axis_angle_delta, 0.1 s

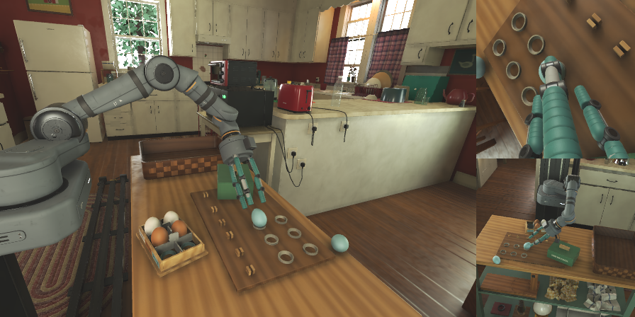R 583 -47 72, 4 -67 -74, -100 3 -9, 53. Base. Camera 277 -580 434, 40 85 -35, 91 -42 4

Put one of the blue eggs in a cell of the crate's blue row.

position: 0.1 -0.8 -0.7; rotation: 0.73 -0.23 0.64 1.2; gripper: 4.6
